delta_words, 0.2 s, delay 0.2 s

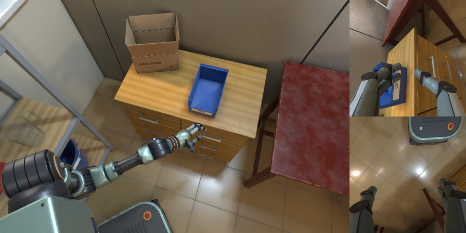R 204 928 -177, 0 100 0, -45 0 89, 126, tips 0 -75 146, 12 74 147, -12 74 147. L 86 914 354, 77 45 46, -17 83 -53, 26, tips 0 22 146, 12 -21 147, -12 -21 147. Camera 1625, -3 90 43, 100 4 0

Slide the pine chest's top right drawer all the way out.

R down 36 tipaway 0 L down 37 close 1t500501501i500500500m500500500
